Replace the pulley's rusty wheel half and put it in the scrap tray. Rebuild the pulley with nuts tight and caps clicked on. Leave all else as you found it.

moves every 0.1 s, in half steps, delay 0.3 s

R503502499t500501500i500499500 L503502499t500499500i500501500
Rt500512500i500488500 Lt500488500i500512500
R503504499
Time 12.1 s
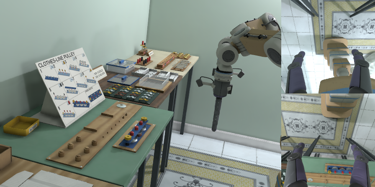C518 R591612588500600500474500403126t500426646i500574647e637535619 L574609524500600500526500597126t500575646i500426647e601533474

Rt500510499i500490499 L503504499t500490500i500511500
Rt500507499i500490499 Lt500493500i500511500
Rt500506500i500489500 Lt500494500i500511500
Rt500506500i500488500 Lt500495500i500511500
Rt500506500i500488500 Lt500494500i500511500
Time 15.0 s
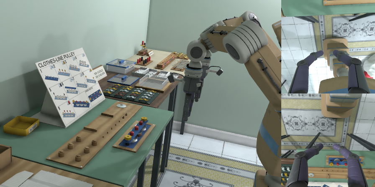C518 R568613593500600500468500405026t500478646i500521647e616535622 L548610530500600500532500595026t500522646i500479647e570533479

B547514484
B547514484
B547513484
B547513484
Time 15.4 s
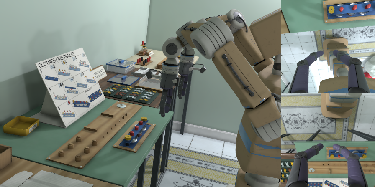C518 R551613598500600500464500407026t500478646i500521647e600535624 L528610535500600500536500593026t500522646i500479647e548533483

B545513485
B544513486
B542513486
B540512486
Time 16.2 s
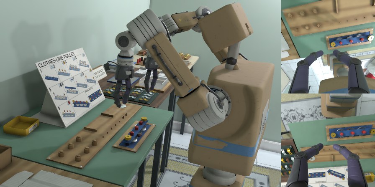C518 R517613609500600500456500410026t500478646i500521647e568535631 L488610549500600500544500590026t500522646i500479647e504533495

B525507492
B520506494
B516505494
B512503496
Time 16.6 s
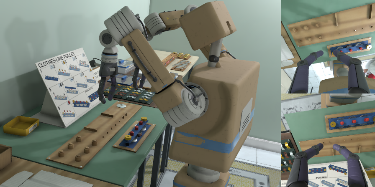C518 R505613614500600500453500412026t500478646i500521647e557535634 L474610555501600500547500588026t500522646i500479647e488533501

B508502497
hold
hold
hold
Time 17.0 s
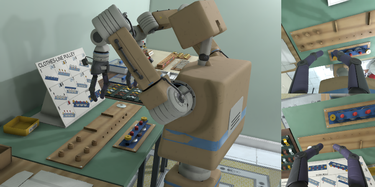C518 R499613617500600500451500413026t500478646i500521647e551535636 L467610558501600500549500587026t500522646i500479647e480533504

hold
hold
Lt500494500i500505500
R503500499500492500500 L503500499500492500500
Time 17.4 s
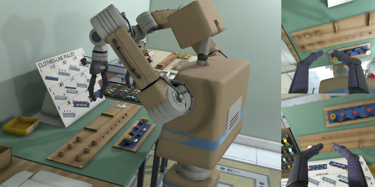C518 R499613617500600500451500413026t500478646i500521647e551535637 L467609559500600500549500587026t500522646i500479647e479533504

R503500499500454500500 L503500499500454500500t500494500i500505500e505498504
R503502499500412500500 L503502499500412500500t500494500i500505500e503498503
R503502499500392500500 L503502499499392502500t500494500i500505500e503500503
R503502497500394500500 L502502496499386502500t500494500i500505500e503500503
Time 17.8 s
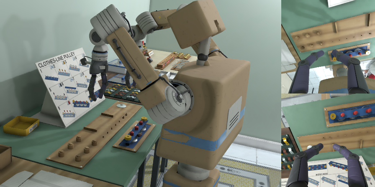C518 R498613617500600500453500412026t500478646i500521647e551535636 L466609559501600500547500588019t500517646i500482647e479533504

R507510490499426502500 L503502499500386500500t500494500i500505500e501500503
R511520479499460502500 L504504500501392498500t500494500i500505500e502498501
R519534465500470500500 L517512507503428497500i500506500
R525548452500466500500 L534522517507464494500t500499500i500503500
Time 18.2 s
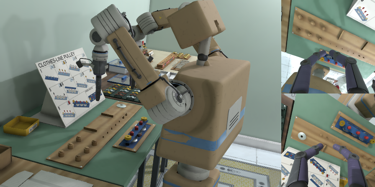C518 R499613617500600500521500402026t500478646i500521647e553532634 L466610559500600500477500597006t500510646i500488647e479533504

R528552445500464500500 L557538529514478488500t500488494i500518491
R528552445500464500500 L575552539517474486500t500493496i500511495
R528554445500462500500 L585558545520470484500t500496498i500506497
R527552446499462502500 L585558545520472484500i500505498
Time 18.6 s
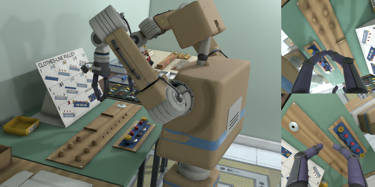C518 R502620610500600500549500413026t500478646i500521647e551533634 L470612561502600503429500571000t500506647i500492648e478534504

R527552446498464499500 L587560546522472485500t500497498e472546519
R526550450498466499500 L587560546523470486500i500505498
R519538467499476502500 L584556542524472489500
R513528480500486500500 L580556541522474490500
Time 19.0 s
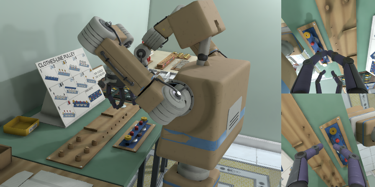C518 R507631599500600501571501429026t500478646i500521647e546536632 L487623570511598517417500555000t500505646i500493647e469544505

R507514490500494500500e495500491 L559544530517482492500i500504498
Re502496496 L536530518510490496500t500497499
L517518507507496499500
hold
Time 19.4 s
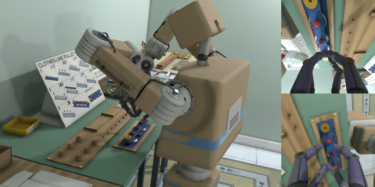C518 R511639591500600500583500444026t500478646i500521647e541540628 L504635581513593535407500536000t500506646i500493647e466554514

L501502498500500500500
hold
hold
hold
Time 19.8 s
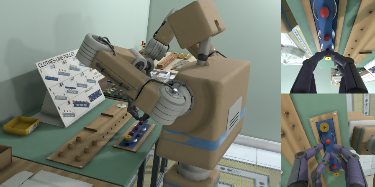C518 R511639590500600500583500445026t500478646i500521647e541539627 L509639583514590540405500532000t500506646i500492647e466557517

Lt500498498
R500502500
L500502500
hold
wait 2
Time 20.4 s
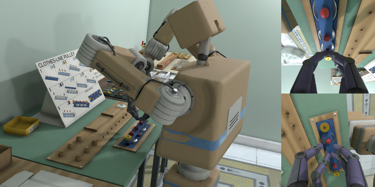C518 R511639591500600500583500445026t500478646i500521647e541539627 L509639583514591540405500532000t500506645i500493646e466557517

R502508501 L504508500
R504514502 L504518500i500503498
R506524502 L504530502
R506530502 L506536502
R504526502 L506534502i500503499
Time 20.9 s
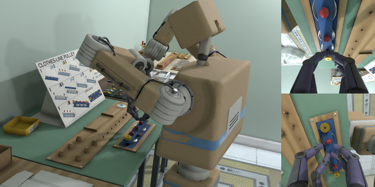C518 R511640591500600500583500445026t500478646i500521647e541540627 L509640583514591540405500532000t500506645i500493646e466557517

R504518502 L503528499
L503522499
L502522496t500490496i500514494
Lt500474484i500536475
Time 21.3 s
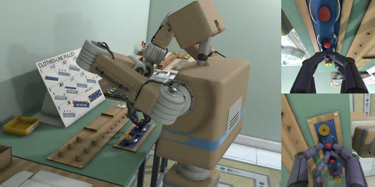C518 R512645591500600500583500445026t500478646i500521647e539543628 L510647584514591540405500532000t500506645i500493646e466562520

Lt500463470i500549452
Lt500461467i500551447
Lt500462469i500551449
Rt500505500i500495500 Lt500503503i500500503
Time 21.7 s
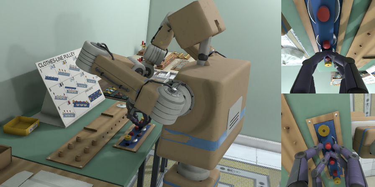C518 R512646592500600500583500445026t500478646i500521647e538543628 L509647584513590541405500532000t500504643i500494644e465563520

hold
R501502498t500505500i500495500 Lt500501503i500501502
Rt500505500i500495500 Li500502502
Rt500505500i500495500 Lt500486492i500523487
Rt500501500i500495500 Lt500471479i500543465
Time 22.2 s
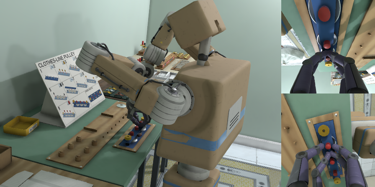C518 R512646591500600500583500445019t500482646i500518647e538543628 L510647584514590541405500532000t500504644i500494645e465563520

Rt500504498i500493497 Lt500462467i500552446
Rt500512495i500483492 Lt500463468i500551447
Rt500519491i500474486 L502520496t500464469i500551448
Rt500519490i500473485
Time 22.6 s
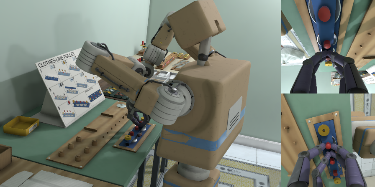C518 R512646591500600500583500445013t500485647i500515647e538544628 L510647584514590541405500532000t500504644i500494645e465563520

Rt500520490i500472485 Li500551449
R503496499t500519491
R503492499
R502490501
R502488501
hold
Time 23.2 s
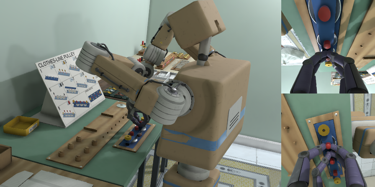C518 R512646591500600500583500445010t500487646i500513646e538544628 L510647584514590541405500532000t500503643i500494644e465563520

hold
Rt500516493i500476488
hold
hold
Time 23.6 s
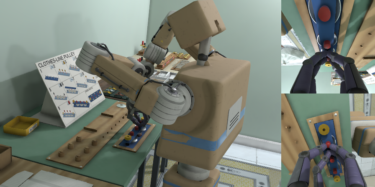C518 R512644591500600500583500445000t500492644i500509645e539543628 L510647584514590541405500532000t500503643i500494644e465563520

Rt500506497i500486493
R504504502500498500500t500495500i500500498
Rt500487502i500510501
Rt500486503i500513502
Rt500489502
Rt500496501i500505501
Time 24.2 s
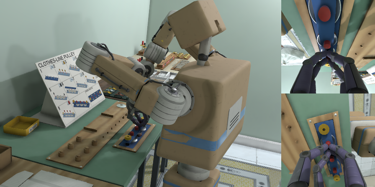C518 R512644591500600500584500445001t500492644i500509645e539542628 L510647584514590541405500532000t500503643i500494644e465564520

R501504498
R501506498t500501500
R502510501
R502512501
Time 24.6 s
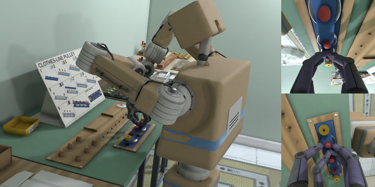C518 R512644591500600500584500445027t500478646i500521647e539542628 L510647584514590541405500532000t500503643i500494644e465563520

R500512500
R501508498
hold
hold
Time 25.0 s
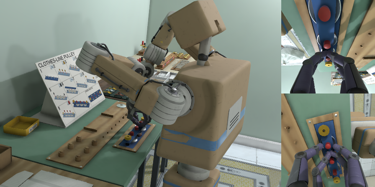C518 R512646591500600500584500445026t500478646i500521647e538543628 L510647584514590541405500532000t500503643i500494644e465563520

hold
R502502501t500506500i500495500
hold
Rt500506500i500495500
Rt500506500i500499500
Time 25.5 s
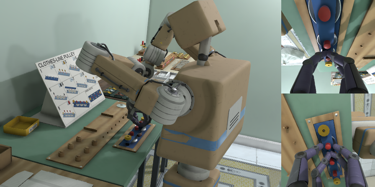C518 R512647591500600500584500445026t500479646i500521647e538544628 L510647584514590541405500532000t500503643i500494644e465563520

Rt500505498i500492497
Rt500515493i500477490
Rt500524487i500463480
Rt500528484i500459475
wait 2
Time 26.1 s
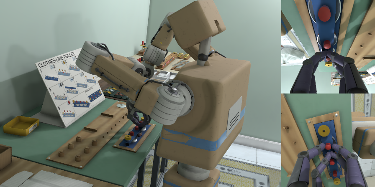C518 R512647591500600500584500446018t500484647i500519647e538544628 L510647584514590541405500532000t500503643i500494644e465563520

R503500499
R503496499t500529484i500458475
R503494499
R503492499
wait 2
R501490498t500532481i500455470
Ri500454469
R503490499t500531481i500458471
R502494501i500460473
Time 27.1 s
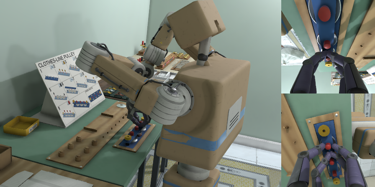C518 R512646591500600500584500446017t500484647i500518648e538544628 L510647584514590541405500532000t500503643i500494644e465563520

hold
hold
hold
Rt500525486i500465479 L502506496t500467474i500548455
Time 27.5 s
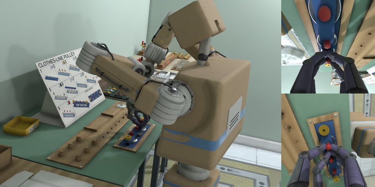C518 R512644591500600500584500446008t500488645i500513645e539543628 L510647584514590541405500532000t500503643i500494644e465563520

R501500498t500519490i500473486 L501492494t500481488i500533478e504482495
R501492498t500514494i500481492 L498474484t500501500i500507497
R498486504t500511496i500485494 L493462471t500508503i500496502
R482484521t500509497i500487495 L485474448
R461486540t500508497i500489496e511492511 L478496434
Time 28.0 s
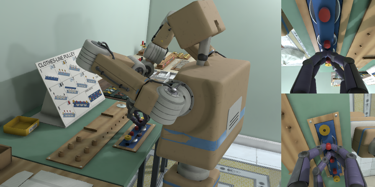C518 R512644591500600500584500445009t500488645i500513646e539543628 L509645583514591540405500532000t500503643i500494645e466562520

R444494559t500507497i500491497e504502510 L482518446
R433504569i500492497e495512511 L490532467
R439516565t500506498i500493497 L498536488
R450526555t500505498 L502534496
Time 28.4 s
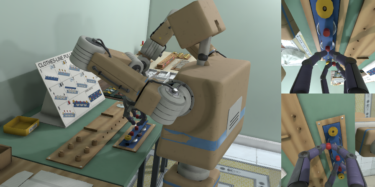C518 R506640598500600500584500445011t500487646i500514646e541541630 L506641572513591540405500532004t500510646i500490647e463558510

R471544533 L501526498
R488556512i500493498 L502526496
R499546502e483536510
R501528498i500494498e491526511 L502526496t500499500i500503499
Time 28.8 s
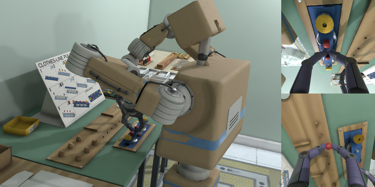C518 R494644611500600500584499445011t500487646i500515647e539545632 L505646570514590541405500532003t500510645i500490646e460562507

Lt500497499i500506498
hold
hold
Rt500504499 Li500502500
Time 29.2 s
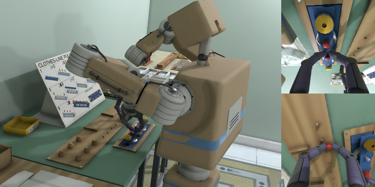C518 R493652611500600500584500445011t500488645i500516646e535552634 L505647570513590541405499532002t500509644i500491645e460563507

Rt500503499i500495499
Rt500501500i500498500
Rt500499500i500501500
Rt500497500i500503500
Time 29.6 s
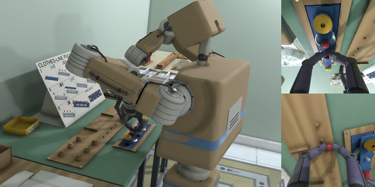C518 R493652611500600500584500445012t500488646i500516646e535553634 L504647571513590541405499532000t500508643i500494644e460563507

R503502499t500495500i500506500
R503490499t500492500i500507500
R503472499t500491500
R504450495t500496500i500501500
R507438488
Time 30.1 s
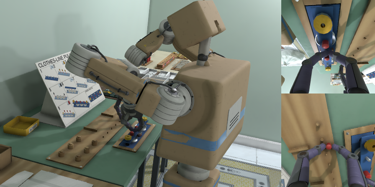C518 R493652612500600500584500445019t500484646i500519646e535553634 L504647571513590541405499532000t500508643i500494644e460563507

R518452464i500498500
R528470434
R538488412
R542498401
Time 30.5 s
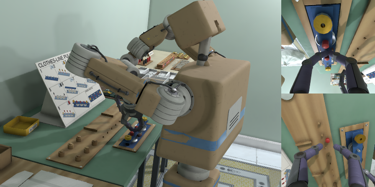C518 R494641610499600500584500445027t500478646i500522646e538547634 L504647571513590541405499532000t500508643i500494644e460563507

R543504399
R543506405e487494449
R532508431498502499500
R519508460
